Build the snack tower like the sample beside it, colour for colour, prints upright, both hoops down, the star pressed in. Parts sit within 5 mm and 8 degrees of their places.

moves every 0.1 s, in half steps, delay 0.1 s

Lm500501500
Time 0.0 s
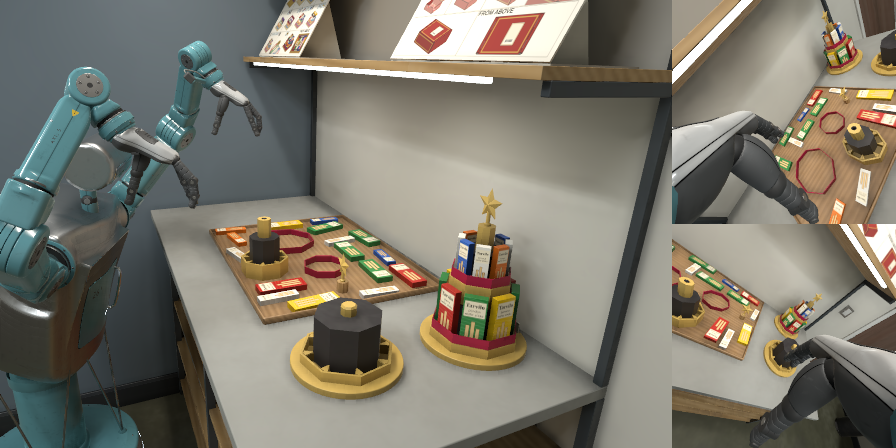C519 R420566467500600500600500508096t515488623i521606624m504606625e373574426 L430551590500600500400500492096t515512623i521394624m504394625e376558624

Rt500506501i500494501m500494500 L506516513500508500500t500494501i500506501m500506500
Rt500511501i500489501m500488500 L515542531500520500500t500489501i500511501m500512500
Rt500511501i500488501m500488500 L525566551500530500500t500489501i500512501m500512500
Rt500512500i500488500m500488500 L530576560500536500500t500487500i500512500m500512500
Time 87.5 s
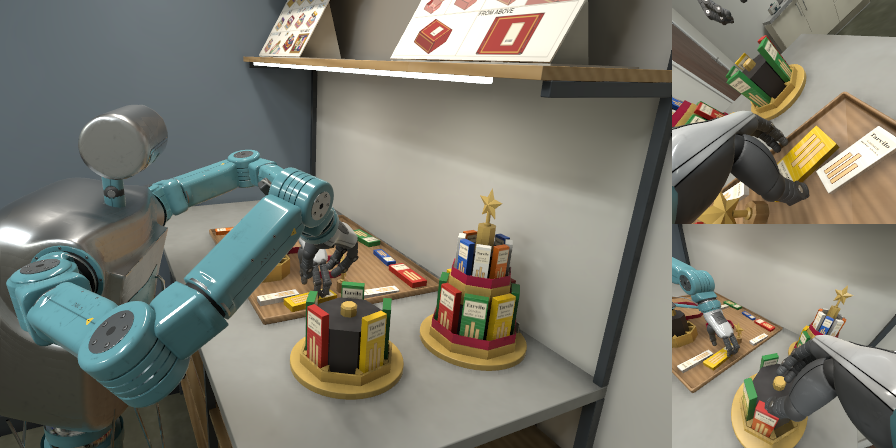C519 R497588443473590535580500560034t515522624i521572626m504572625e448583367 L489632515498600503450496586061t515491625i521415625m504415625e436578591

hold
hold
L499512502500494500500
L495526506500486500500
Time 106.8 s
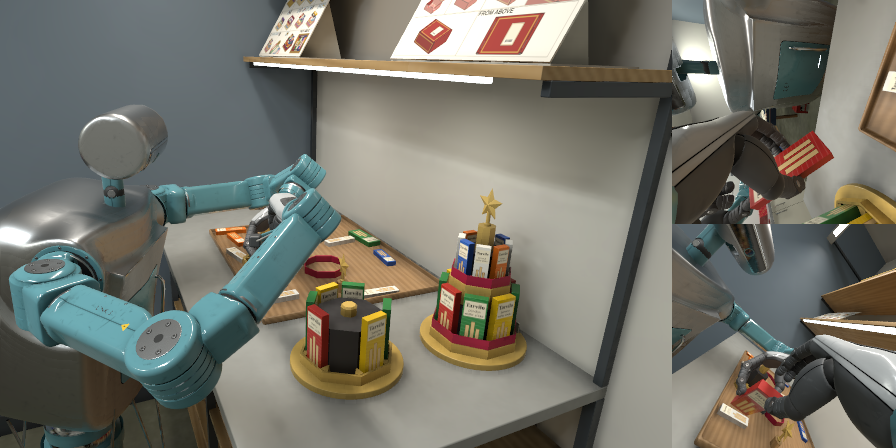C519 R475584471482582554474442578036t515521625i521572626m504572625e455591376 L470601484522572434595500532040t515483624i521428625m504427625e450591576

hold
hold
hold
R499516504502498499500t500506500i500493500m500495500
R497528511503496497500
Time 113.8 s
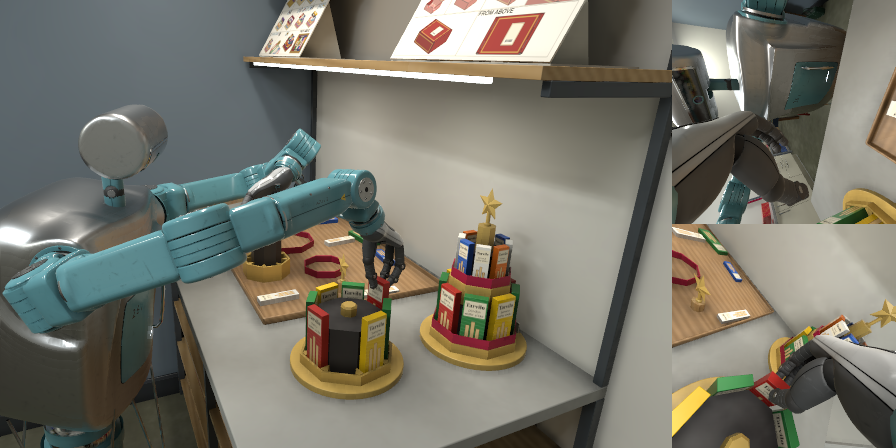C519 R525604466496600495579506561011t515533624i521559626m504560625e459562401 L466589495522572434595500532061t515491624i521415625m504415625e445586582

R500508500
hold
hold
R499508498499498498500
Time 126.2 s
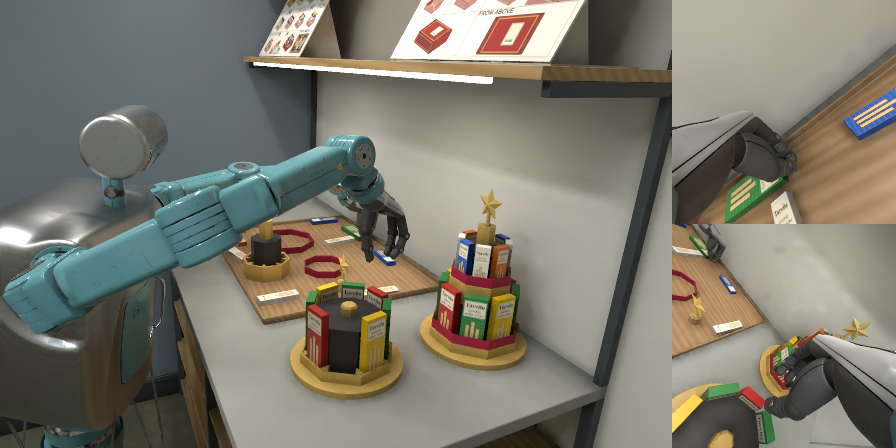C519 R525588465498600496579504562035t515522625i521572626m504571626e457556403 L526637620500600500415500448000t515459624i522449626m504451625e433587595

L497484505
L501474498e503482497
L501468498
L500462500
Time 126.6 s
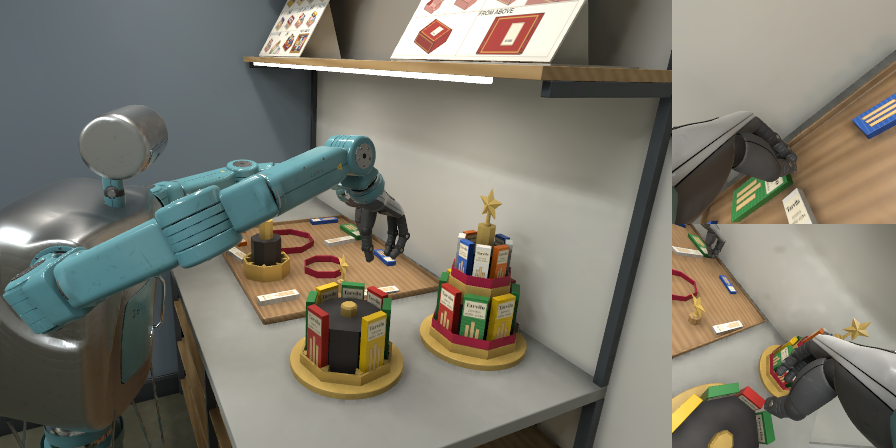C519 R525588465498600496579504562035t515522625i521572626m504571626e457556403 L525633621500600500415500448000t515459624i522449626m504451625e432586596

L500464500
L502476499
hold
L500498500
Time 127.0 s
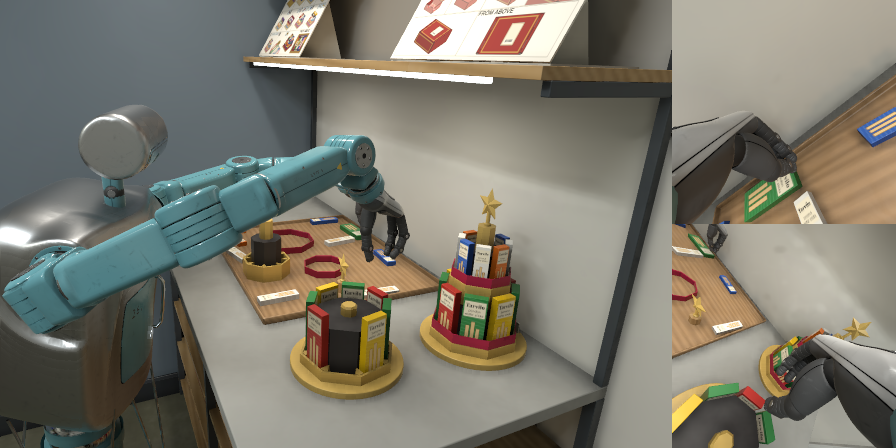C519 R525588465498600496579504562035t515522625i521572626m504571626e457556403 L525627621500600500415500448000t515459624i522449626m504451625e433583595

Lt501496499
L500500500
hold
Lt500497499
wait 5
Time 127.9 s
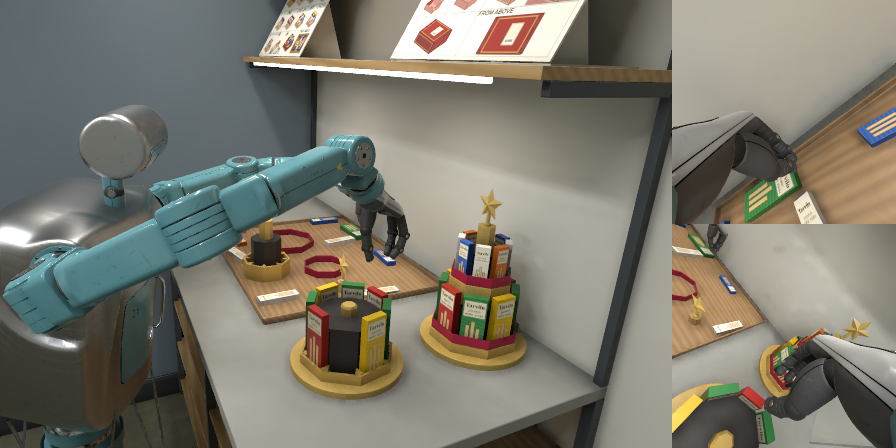C519 R525588465498600496579504562035t515522625i521572626m504571626e457556403 L525627621500600500415500448000t515459624i522449626m504451625e433583595

Lt501496499
hold
hold
hold
Lt500497499
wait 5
Lt501496499
hold
hold
hold
Lt500497499
Li499502499
hold
hold
Li500503499
hold
L496500499
L470496498500498500500
L442490501t501496499
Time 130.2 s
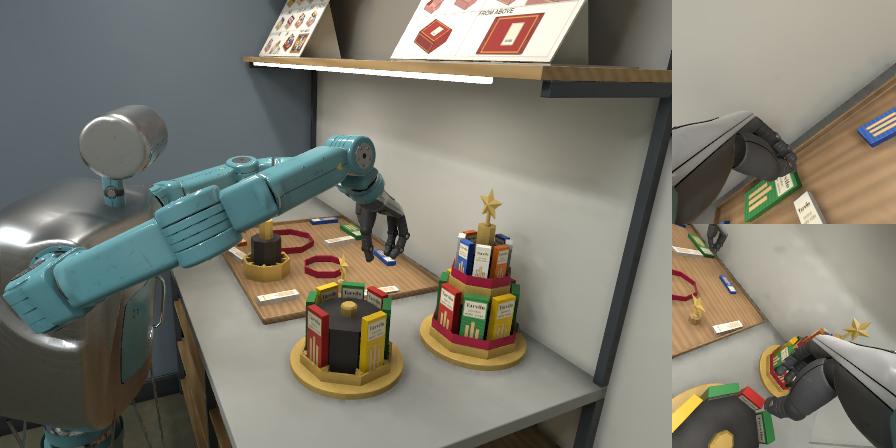C519 R525588465498600496579504562035t515522625i521572626m504571626e457556403 L525627621500600500415500448000t515459624i521449626m504451625e432583595

L419486501500498500500
L412488499
L416496498
L429506498499498502500
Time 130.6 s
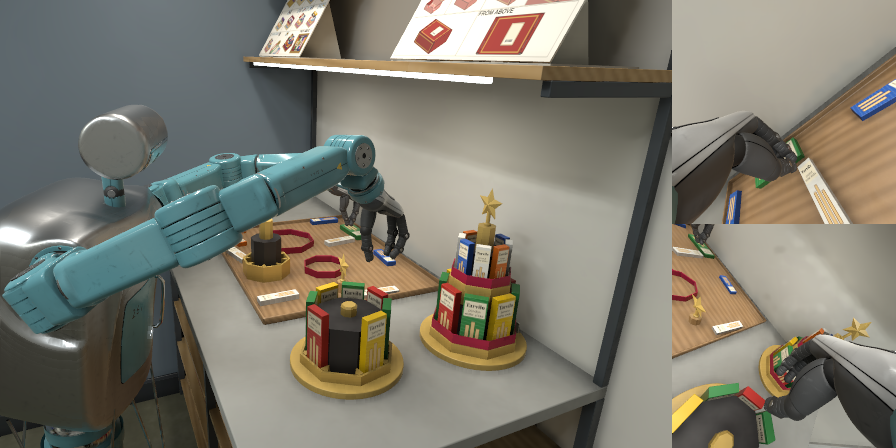C519 R525588465498600496579504562035t515522625i521572626m504571626e457556403 L510625621501600500416501446000t515458624i521449626m504451625e416583605

L456520498t500497499
L481530499
L496524499
L500508500500500500500
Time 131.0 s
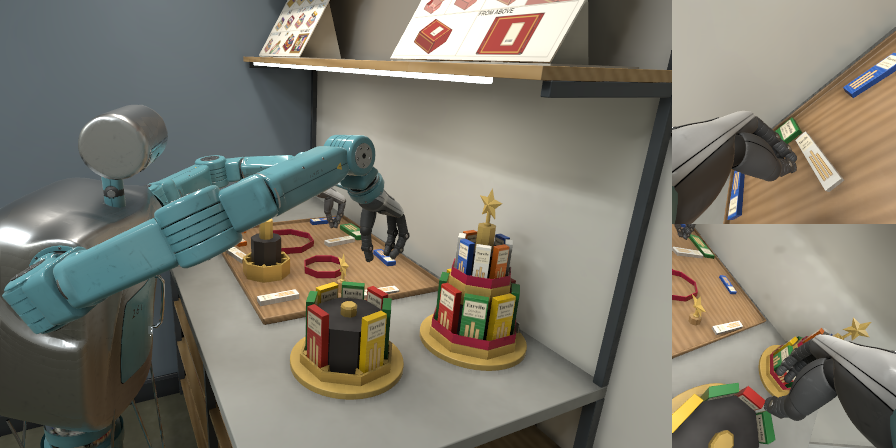C519 R525588465498600496579504562035t515522625i521572626m504571626e457556403 L500628621500600500416500446000t515459624i521449626m504451625e406586609

L500500500t501497499
hold
Lt501496499
Li499504499
hold
Lt500497499i500503499
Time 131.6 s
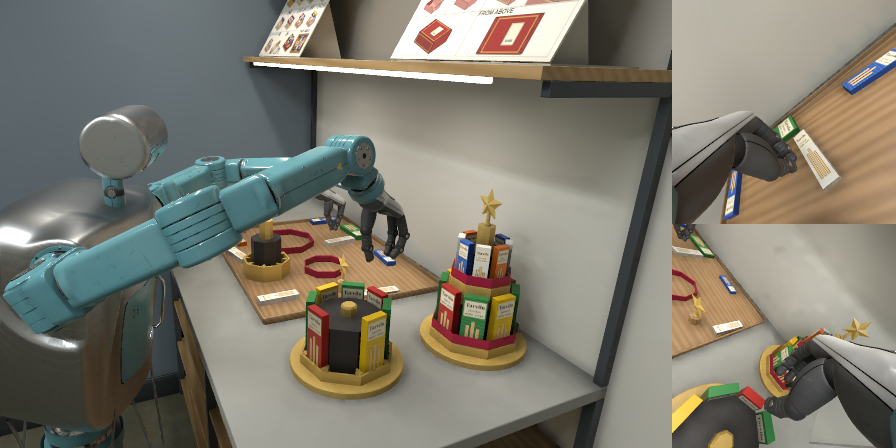C519 R525588465498600496579504562035t515522625i521572626m504571626e457556403 L500629621500600500416500446000t515458624i521449626m504451625e406586610

Lt500498499
Li500502499m501500500
hold
hold
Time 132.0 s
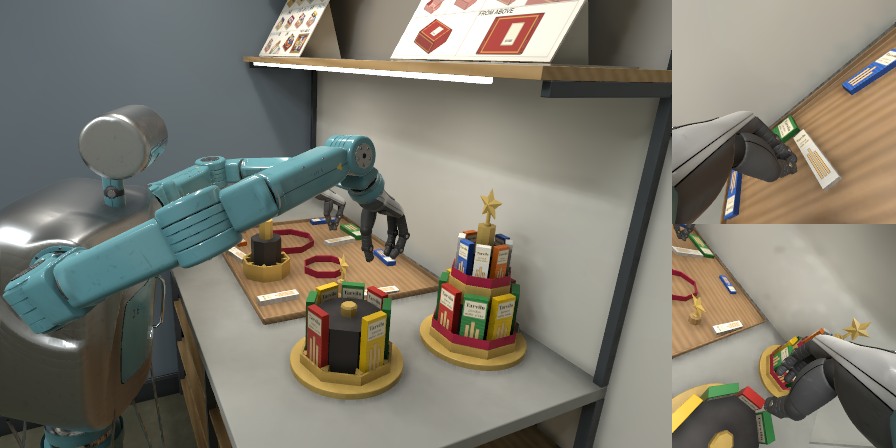C519 R525588465498600496579504562035t515522625i521572626m504571626e457556403 L500629621500600500416500446000t514460625i521451625m504451625e406586610

hold
Li500499500m499500500
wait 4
Lt501497498
hold
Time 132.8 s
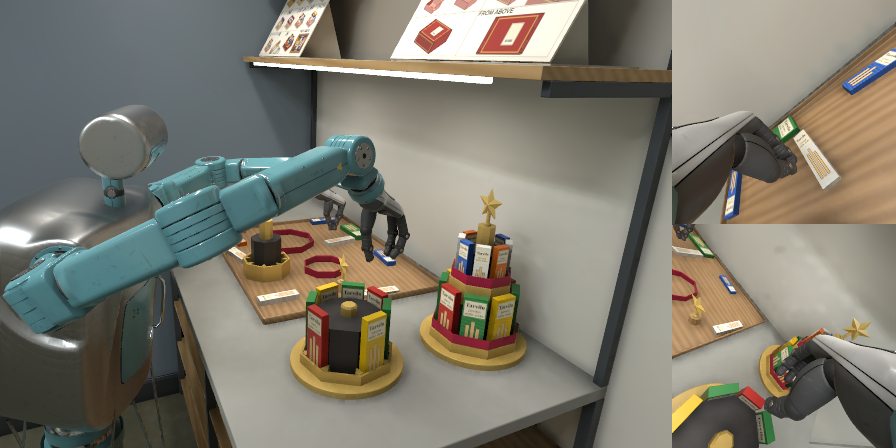C519 R525588465498600496579504562035t515522625i521572626m504571626e457556403 L500629621500600500416500446000t514461625i521452625m504451625e406586610

Lt501496498
L500504500i501499500
L499522502e496498501
L499536502
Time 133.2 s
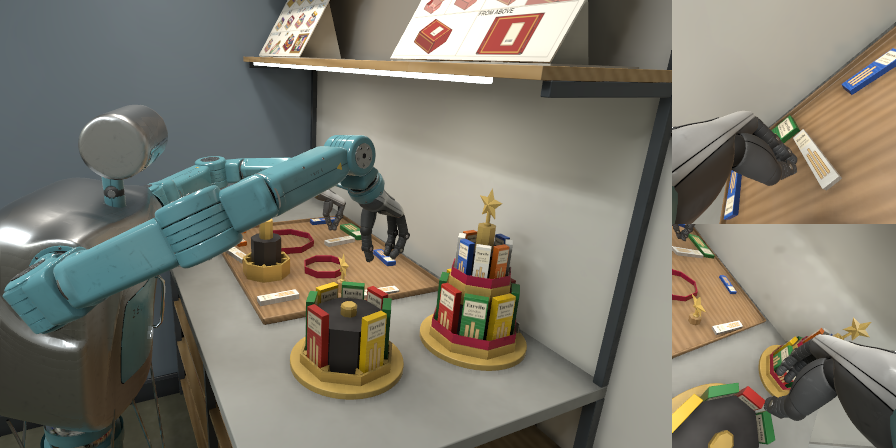C519 R525588465498600496579504562035t515522625i521572626m504571626e457556403 L500630621500600500416500446000t514461624i521452625m504451625e406586610

L499538502
L500532500
L503518497i500498500
L507506489i500498500
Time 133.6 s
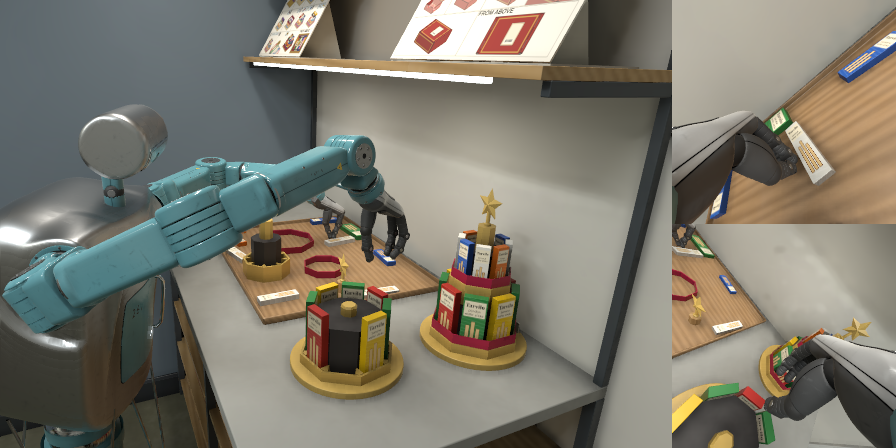C519 R525588465498600496579504562035t515522625i521572626m504571626e457556403 L499637621500600500416500446000t514461624i522452625m504451625e406587610

L509500483i500498500
L513500480i500498500
L515500479t500496499
L513498481
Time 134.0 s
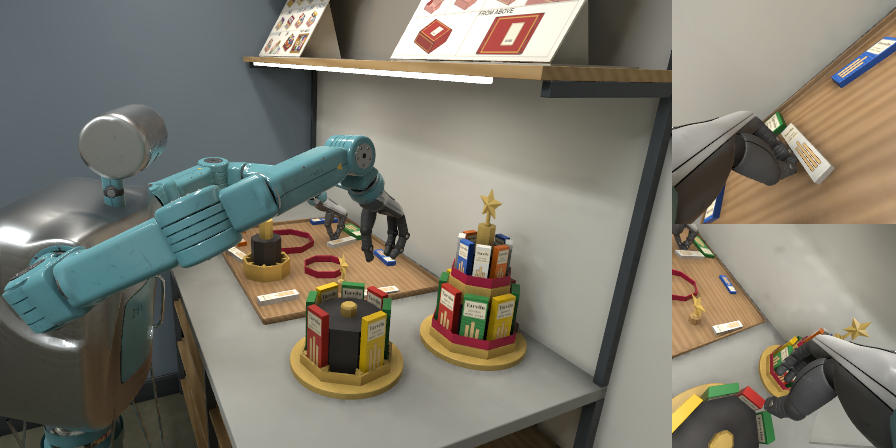C519 R525588465498600496579504562035t515522625i521572626m504571626e457556403 L502637618500600500416500446000t514461624i521452625m504451625e407587609

L507490489
L500482500
L499474502
L499468502
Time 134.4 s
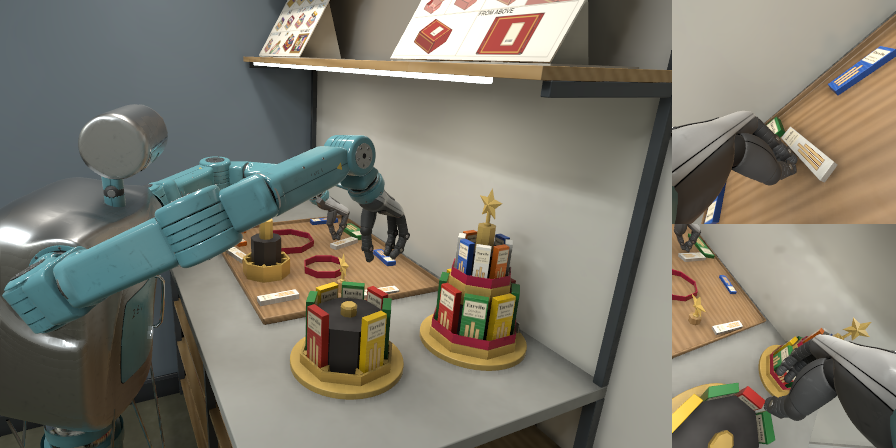C519 R525588465498600496579504562035t515522625i521572626m504571626e457556403 L503635616500600500416500446000t514461624i521452625m504451625e409586609

L500462500
L500464500
L500478500
L500492500
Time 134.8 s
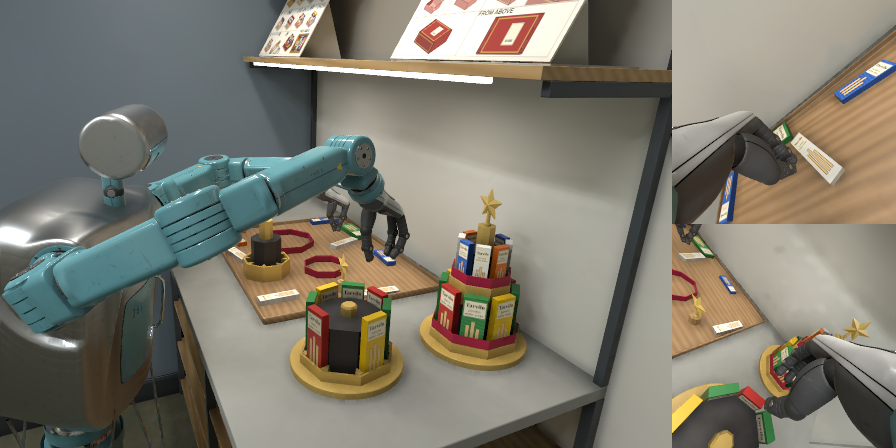C519 R525588465498600496579504562035t515522625i521572626m504571626e457556403 L503628616500600500416500446000t514461624i521452625m504451625e409585608

hold
Li501498500
hold
L516496504500502500500
L541490511500504500500
L563486515500506500500e563482473
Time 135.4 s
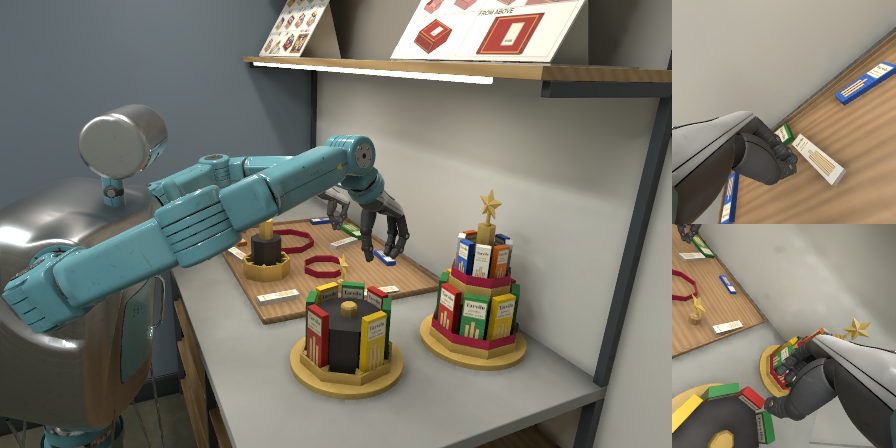C519 R525588465498600496579504562035t515522625i521572626m504571626e457556403 L504627617500600500416500446000t514461624i522452625m504451625e410584608

L574486518500508500500e572478462
L575488520500510500500e576488455
L566498518502508499500
L547514511501506498500
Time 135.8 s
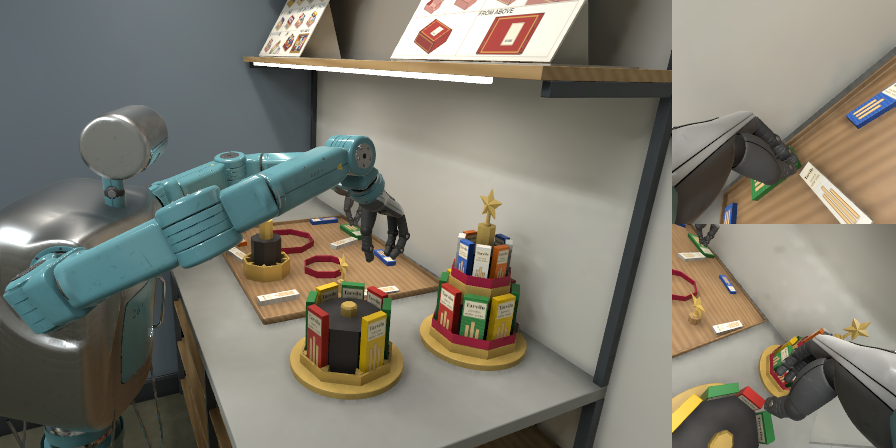C519 R525588465498600496579504562035t515522625i521572626m504571626e457556403 L518624620499600500413499451000t514461624i522452625m504451625e425581600

L523528506
L506526505
hold
hold
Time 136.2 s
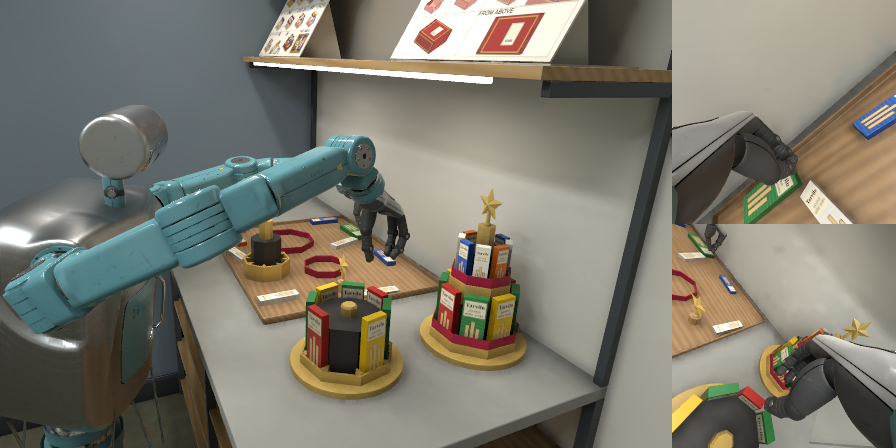C519 R525588465498600496579504562035t515522625i521572626m504571626e457556403 L524628622500600500411500454000t514461624i522452625m504451625e432583596

hold
hold
L499520498
L501538498
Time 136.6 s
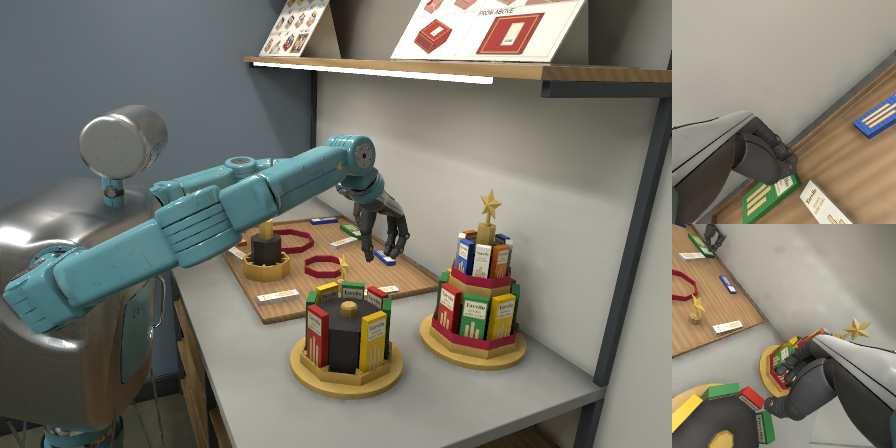C519 R525588465498600496579504562035t515522625i521572626m504571626e457556403 L524629622501600500412501453000t514461624i522452625m504451625e431583596

L501542498
L502532499
L497518505
L495506510
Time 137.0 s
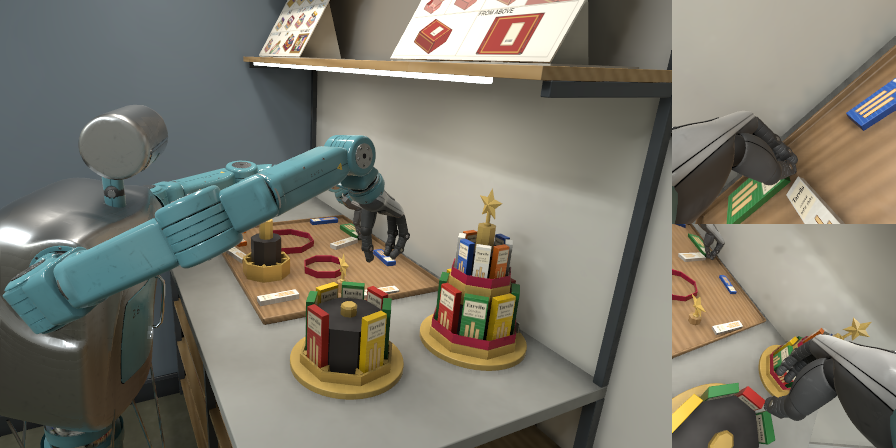C519 R525588465498600496579504562035t515522625i521572626m504571626e457556403 L525637622500600500412500453000t514461624i522452625m504451625e431587597

L492500515
L492498515
L496492507
L501484498
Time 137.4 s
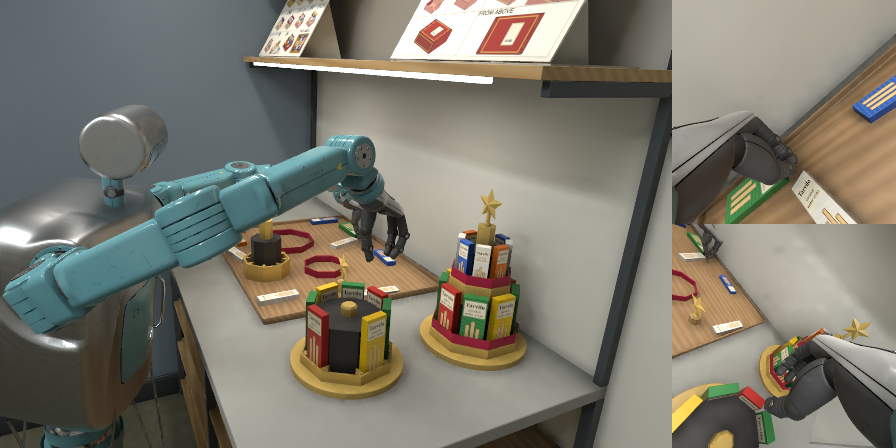C519 R525588465498600496579504562035t515522625i521572626m504571626e457556403 L523637624500600500412500453000t514461624i522452625m504451625e430587597

L503474495
L501468498
L500462500
L500462500
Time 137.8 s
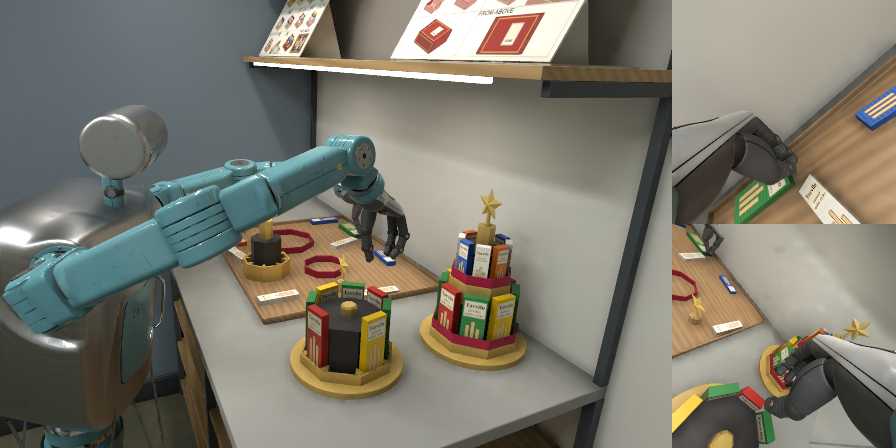C519 R525588465498600496579504562035t515522625i521572626m504571626e457556403 L523631624500600500412500453000t514461624i522452625m504451625e431585597

L500476500
hold
hold
hold
B498504500
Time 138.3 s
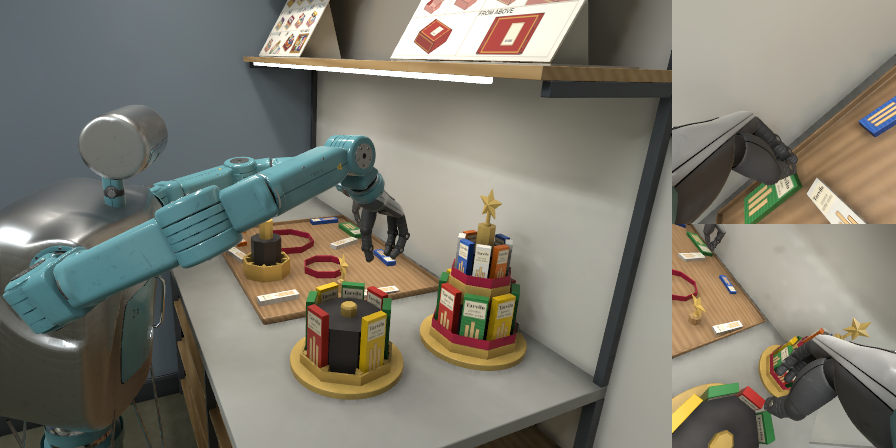C519 R525588465498600496579504562035t515522625i521572626m504571626e457556403 L523627624500600500412500453000t514461624i522452625m504451625e431584597

B493515499
B486529499
B481540499
B479545499
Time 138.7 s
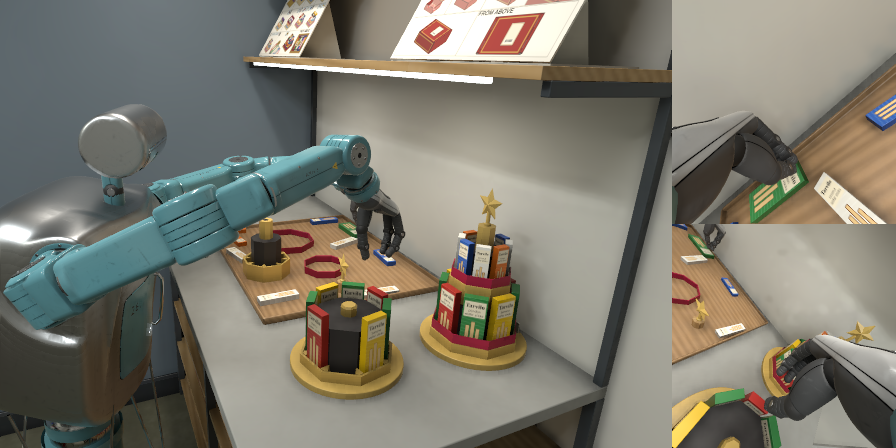C519 R522589470498600496579504561035t515522625i521572626m504571626e454556409 L521627629500600500411500454000t514461624i522452625m504451625e428584602

B480543498
B484534498
B491519499
R503502495500500500500
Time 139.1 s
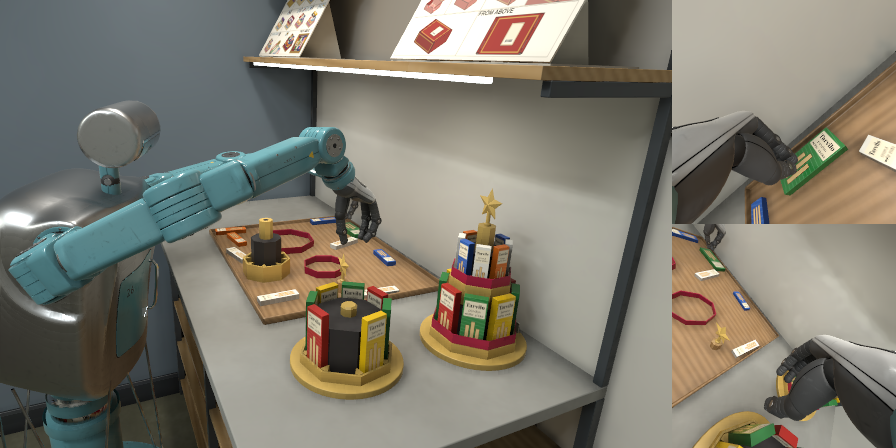C519 R512588488498600496579504561035t515522625i521572626m504571626e444556426 L511627647500600500411500454000t514461624i522452625m504451625e419584620

L503498495501500502500
hold
hold
hold
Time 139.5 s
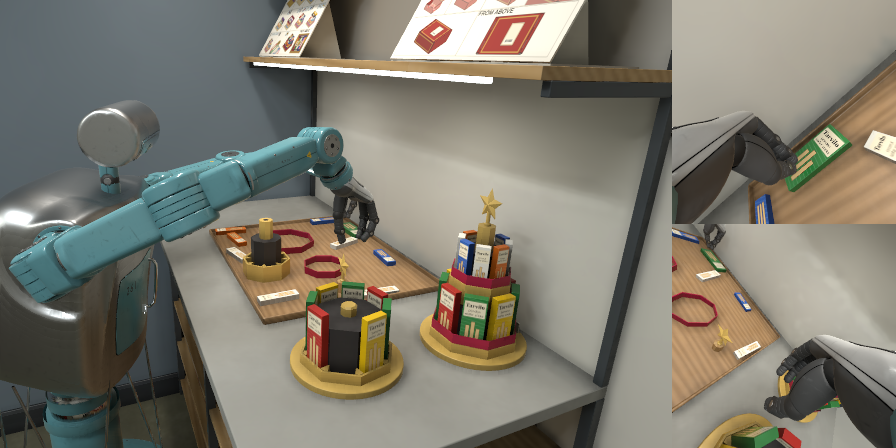C519 R511589489498600496579504561035t515522625i521572626m504571626e443556427 L511627647500600500411500454000t514461624i522452625m504451625e419583620

hold
hold
hold
L501498481t501497499
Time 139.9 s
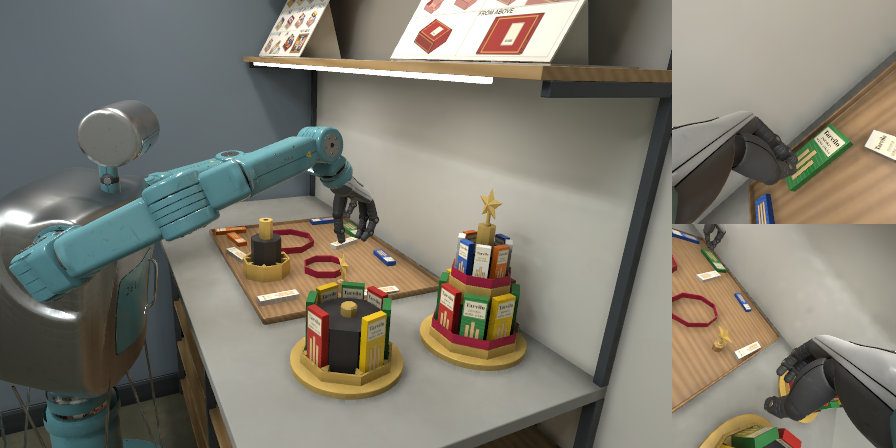C519 R511588489498600496579504561035t515522625i521572626m504571626e443556427 L511627647500600500411500454000t514461624i522452625m504451625e419583621

L504500463500502500500t500504500i502490502m500493501
L504512472t500520501i502476503m500477502
L501526489t500531500i501468502m500467501
L499522498t501528500i500471500m500474500
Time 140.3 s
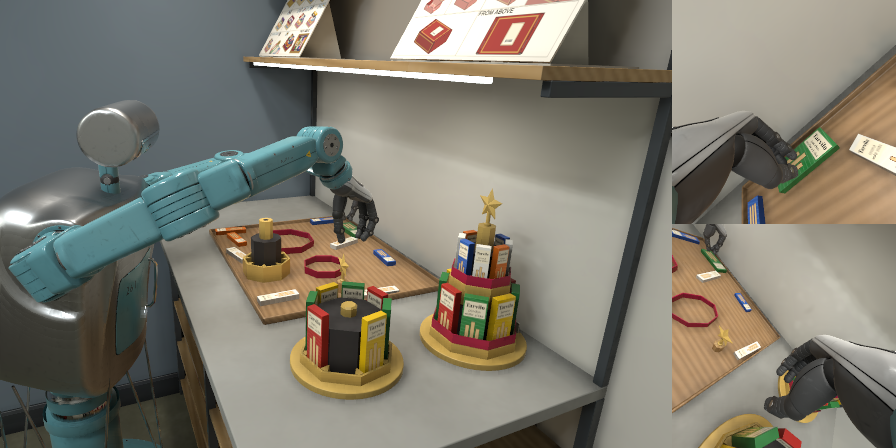C519 R511588489498600496579504561035t515522625i521572626m504571626e443556427 L511628643500600500411500455017t514470625i523439628m504437626e418584621

L500508500t501517499i498480497m500484498
Lt501506500m500494499
Li499496499
hold
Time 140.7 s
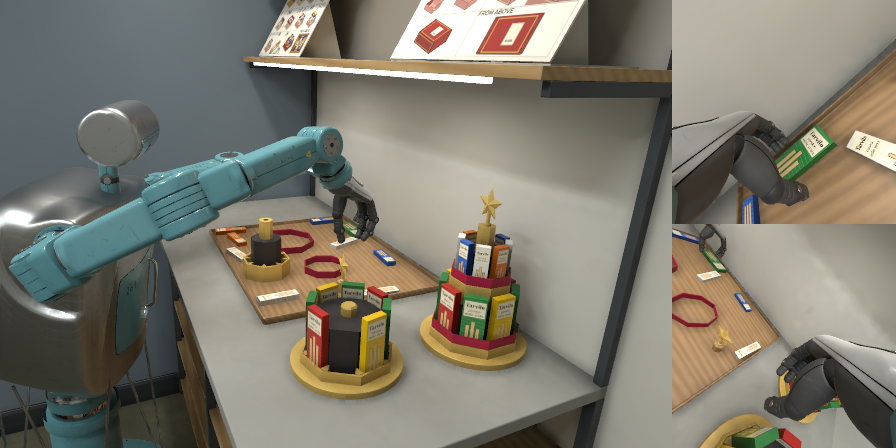C519 R511588489498600496579504561035t515522625i521572626m504571626e443556427 L511630642500600500411500455062t515492624i522414625m504416625e418585622

Li500501500
hold
L505504503499500502500t500499500i499501500
L515510508496500507500
L519518507495500510500
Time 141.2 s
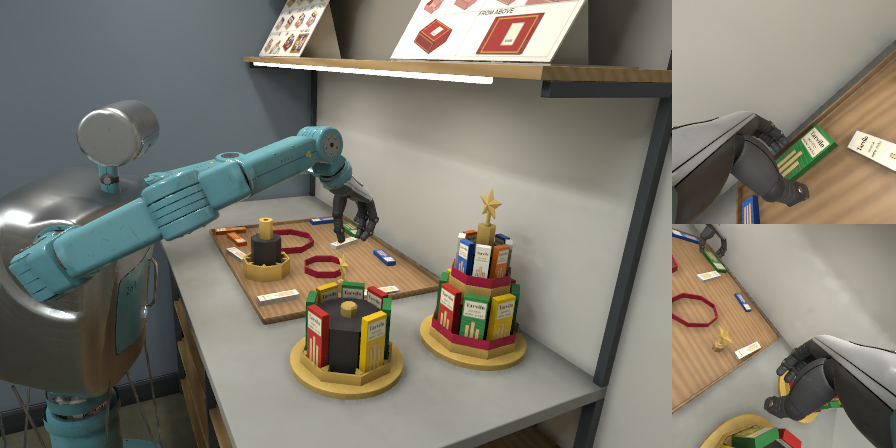C519 R511588489498600496579504561035t515522625i521572626m504571626e443556427 L512631643498600499411498455062t515492625i521415626m504416625e418585621

L513526502496500507500
L502522499
L494510500
L486502496
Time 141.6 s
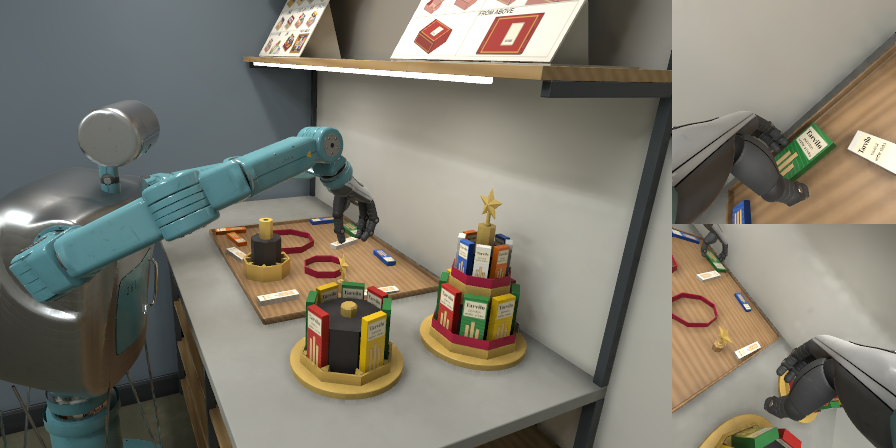C519 R511589489498600496579504561035t515522625i521572626m504571626e443556427 L514635643494600497411493455062t515492625i521415626m504416625e425587615

L481500491
L478500488
L480500489
L488494493
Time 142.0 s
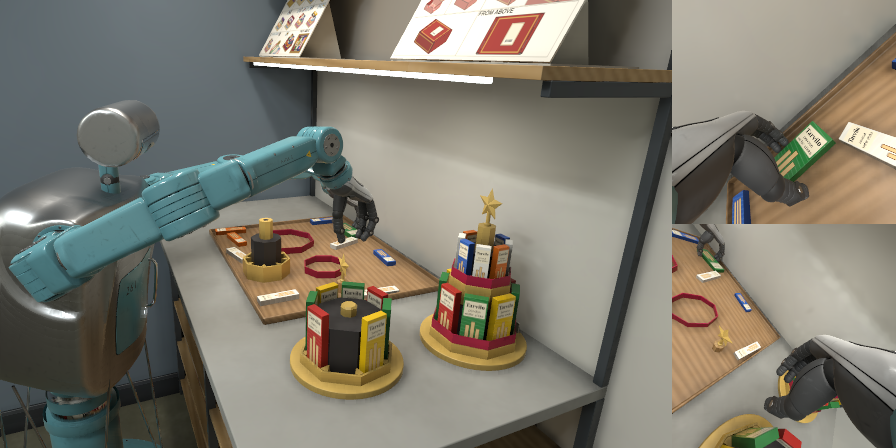C519 R511588489498600496579504561035t515522625i521572626m504571626e443556427 L510635641494600497411494455062t515492625i521415626m504416625e420586620

L498484499
L507480502501500498500
L514482506503500491500
L515486508505500488500
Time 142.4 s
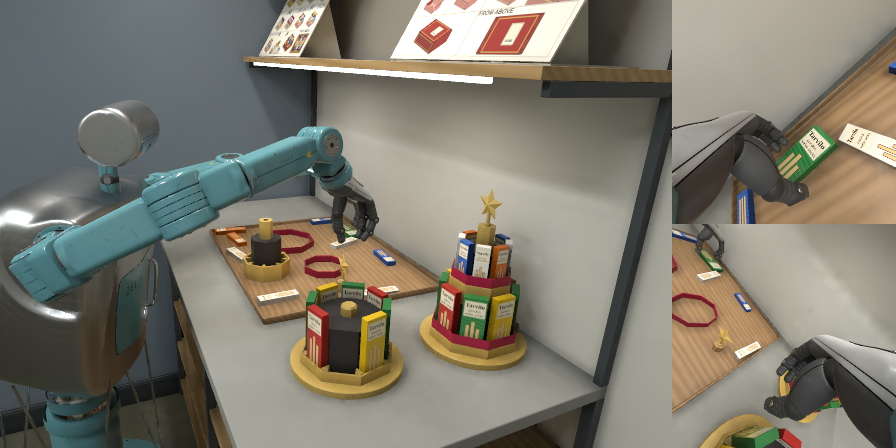C519 R511588489498600496579504561035t515522625i521572626m504571626e443556427 L510632641496600498411495455062t515492625i521415626m504416625e418585621

hold
hold
hold
L498516501500494500500
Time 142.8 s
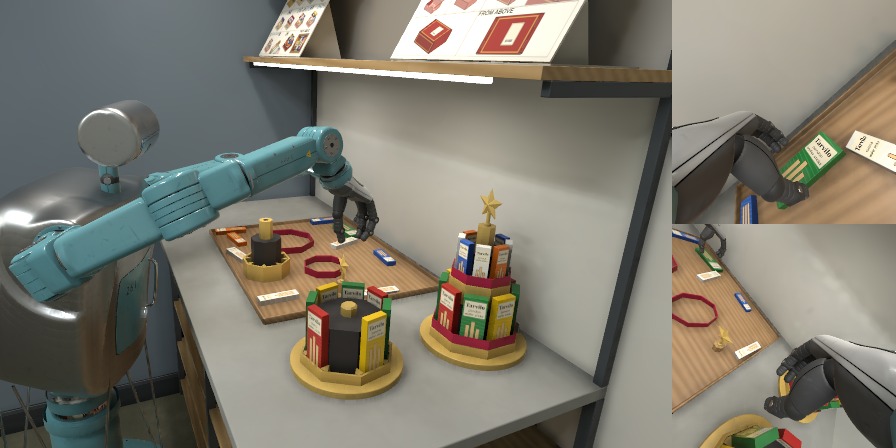C519 R511588489498600496579504561035t515522625i521572626m504571626e443556427 L511631642500600499411500455062t515492625i521415626m504416625e418585622

L498530499500490500500e494502502
L498536499
L500530500
L498520501
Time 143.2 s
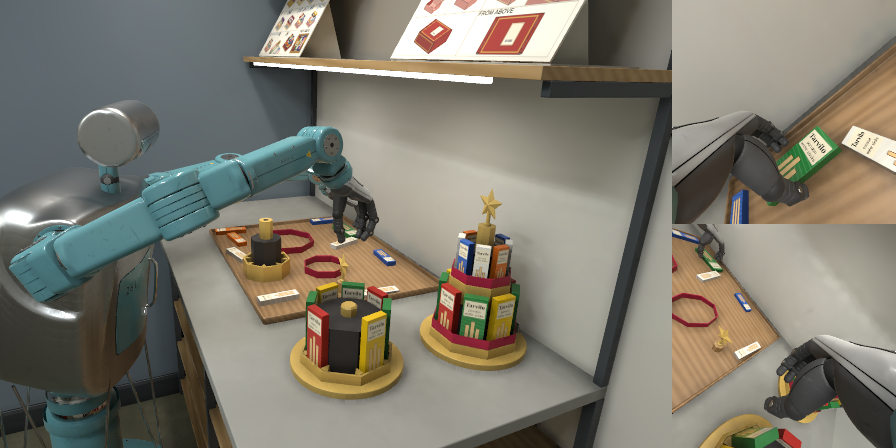C519 R511588489498600496579504561035t515522625i521572626m504571626e443556427 L511636642500600499413500451062t515492625i521415626m504416625e417586622

L500508500
hold
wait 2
Lt500496500i500503500m500505500
hold
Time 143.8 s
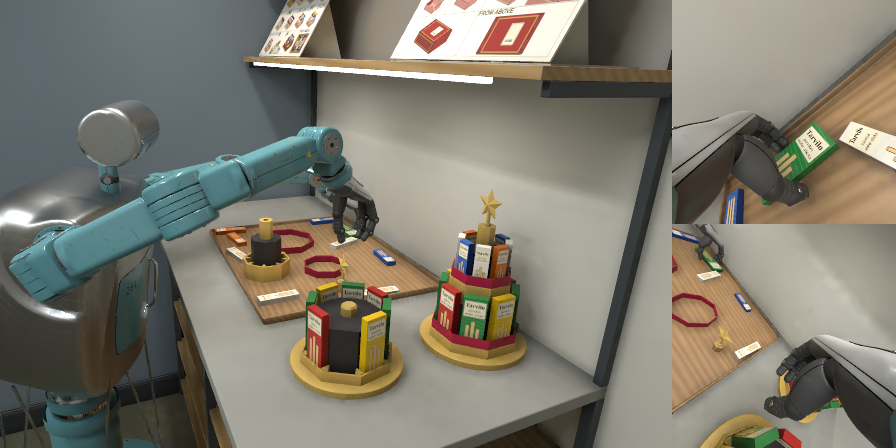C519 R511588489498600496579504561035t515522625i521572626m504571626e443556427 L511638642500600499413500451062t515492625i521415626m504416625e417587622

Lt500496500i500503500m500505500
Lt500496500i500504500m500505500
Lt500496500i500504500m500505500
Lt500496500i500505500m500505500
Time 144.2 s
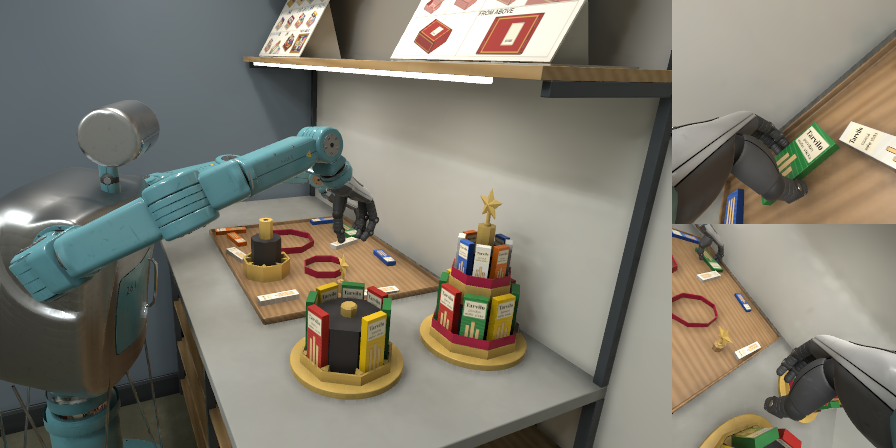C519 R511588489498600496579504561035t515522625i521572626m504571626e443556427 L511638642500600499413500451053t515487625i521418626m504421625e417587622

Lt500496500i500505500m500505500
Lt500496500i500506500m500505500
Lt500501500i500506500m501500500
Li500507500
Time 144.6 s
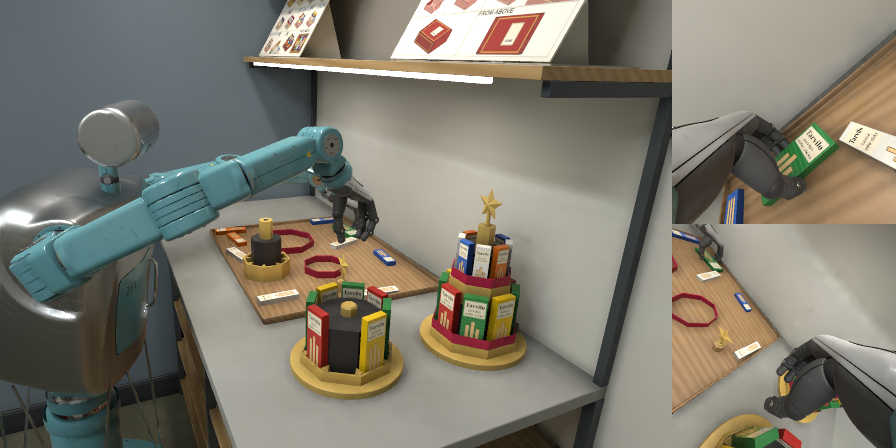C519 R511588489498600496579504561035t515522625i521572626m504571626e443556427 L511638642500600499413500451044t515484625i521424626m504426626e417587622

Lt500498499i500502499m500501499
Lt500491499i500503499m500503499
Lt501486498i500504498m500505499
Li500506499
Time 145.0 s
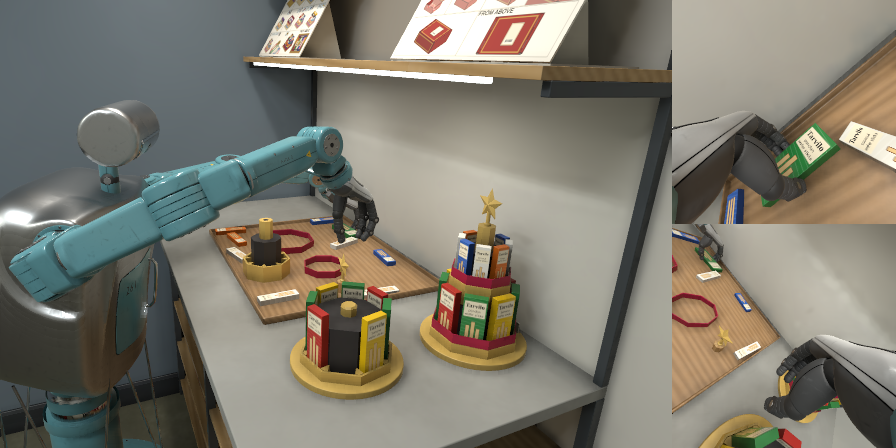C519 R511588489498600496579504561035t515522625i521572626m504571626e443556427 L511638642500600499413500451043t515485624i521427625m504427625e417587622

Li500507499
hold
Lm500505499
hold
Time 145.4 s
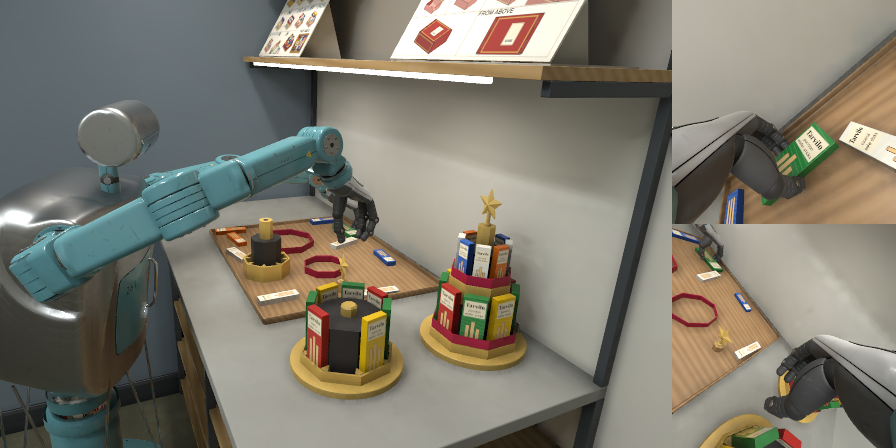C519 R511588489498600496579504561035t515522625i521572626m504571626e443556427 L511638642500600499413500451040t515483624i521428625m504427625e417587622

hold
R495500504505510503500 L498476494
R490500507510522505500 L493452483
R487500506512528507500 L484444455497498497500
R488500508511530509500 L476452426493498496500
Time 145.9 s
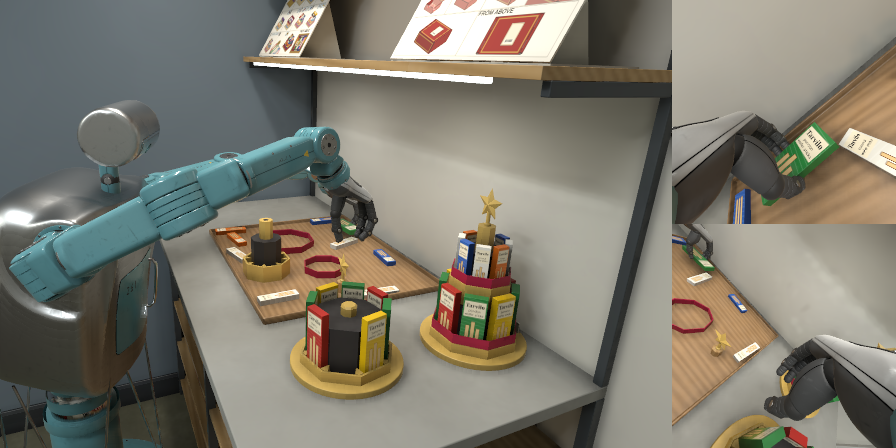C519 R510588490495600501585504553035t515522625i521572626m504571626e443556426 L510632640500600499413500451040t515483624i521428625m504428625e416585623

R486500510512530511500 L471460408490498495500
R486500510512532511500 L467464401490498495500e465480517
R486500508512534513500 L466468398490498495500
R484500509512534513500 L466470398490500495500
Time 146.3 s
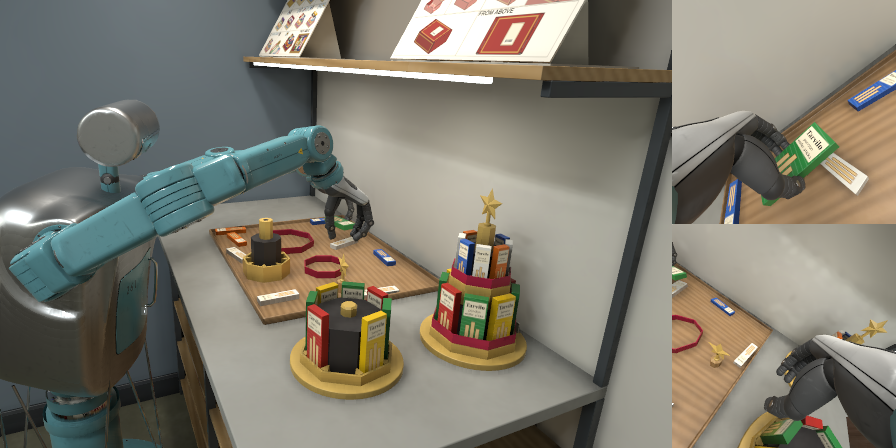C519 R507588492489599511594507533035t515522625i521572626m504571626e442554426 L504623620505600493414501449040t515483624i521428625m504428625e409582627

R484502511511532516500 L466474398488500495500
R486502510511532516500 L468474397488498495500
R486500508511532516500e495488510 L468472397490498495500
R484500509509532518500e494486514 L467472395490500495500e508482493
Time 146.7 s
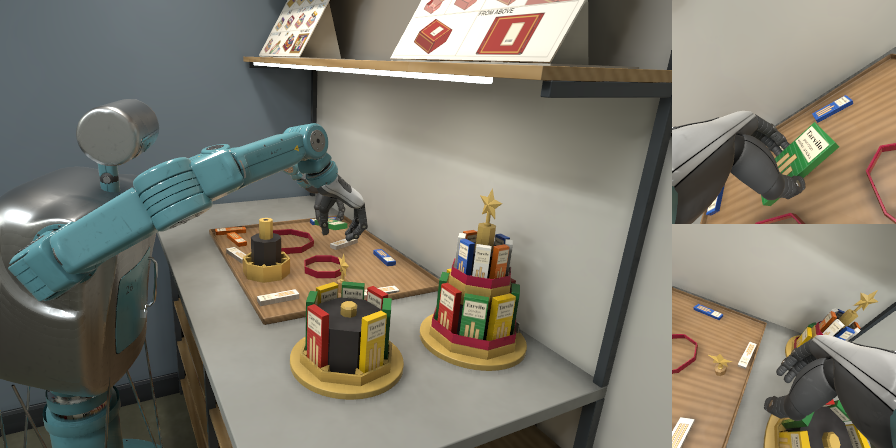C519 R503589495482596523598516510035t515522625i521572626m504571626e441552426 L497618598510599486415501448040t515483624i521428625m504428625e407580628

R484500511508532519500 L466474398488500495500e513476488
R484500511508532519500 L466472398488498495500
R484502509508530521500 L466474398490498495500
R486502508509530522500 L468474397490500495500
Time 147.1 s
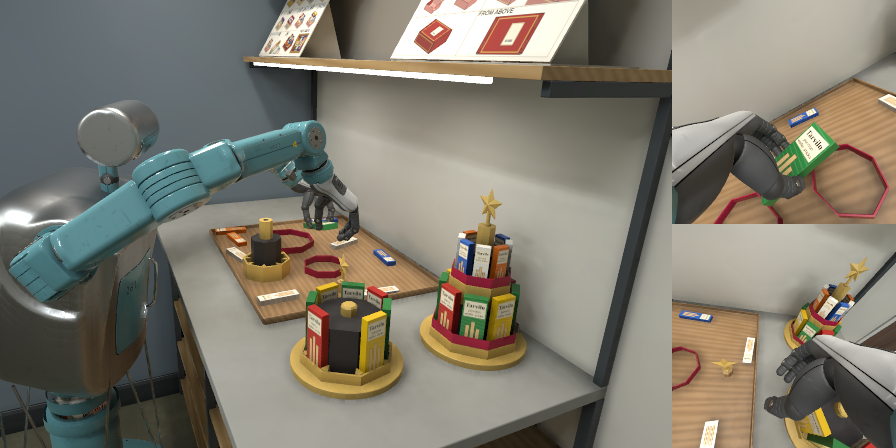C519 R500588498476591533595529489035t515522625i521572626m504571626e440550429 L489612577514597479415501447040t515483624i521428625m504428625e409576626

R486502510507530523500 L468474397490500495500e531470470
R484502511507528523500 L466472398490498495500
R484502509505528524500 L466472398490498495500
R486502508505528524500 L468474399488500495500
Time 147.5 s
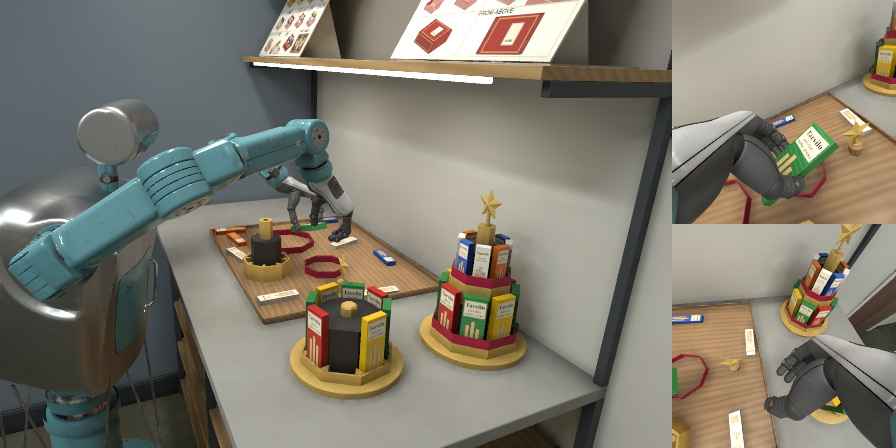C519 R496589500470584544585545472035t515522625i521572626m504571626e440549432 L482606555519594473416501446040t515483624i521428625m504428625e416570619

R486502510505526524500 L470476407491500497500
R484500511504526526500 L471478417491500497500e531466449
R484502511504526528500 L476480426493500496500
R485502513504526528500 L479484437493500496500
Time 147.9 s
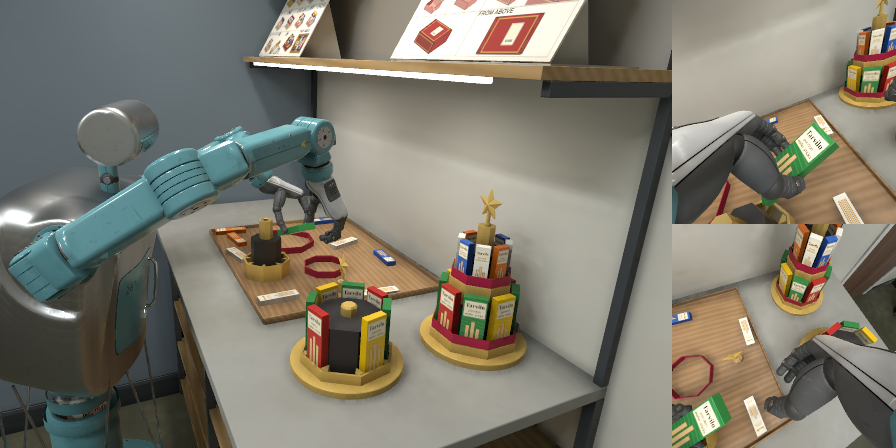C519 R493589502464577553568560458035t515522625i521572626m504571626e441550436 L476601535522592467416500446040t515483624i521428625m504428625e424564609

R483502513504524528500 L486490460
R481504514502522529500
R482506518502520527500
R482510522501518525500e503506524
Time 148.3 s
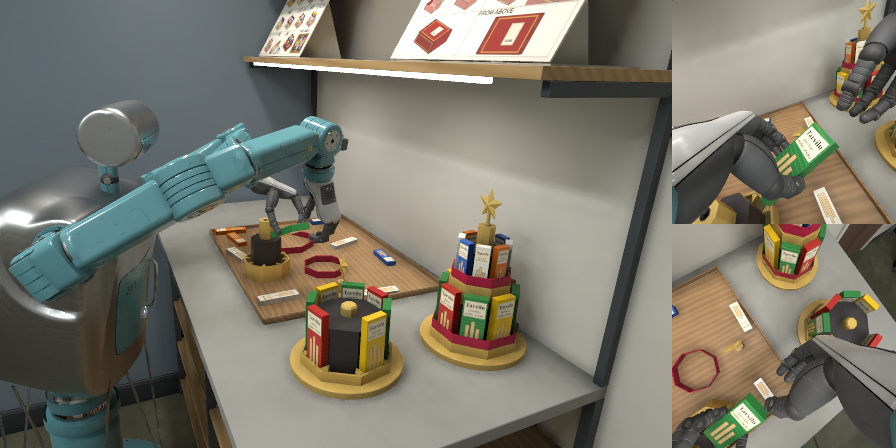C519 R489589505460568562546573450035t515522625i521572626m504572626e443553440 L474599528523591464416500446040t515483624i521428625m504428625e427561603

R477514528501512516500
R474516533
R483512522501500502500
R494506508
